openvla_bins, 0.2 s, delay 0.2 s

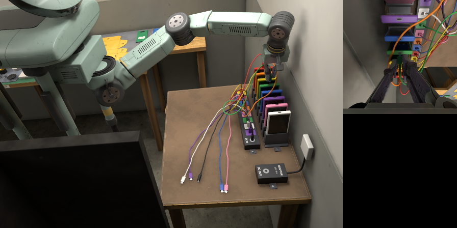R 387 -156 1132, 15 51 85, -99 8 13, 12. Base. Camera 1665, -15 -74 -66

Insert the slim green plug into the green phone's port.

129 131 130 130 128 127 0 128 128 128
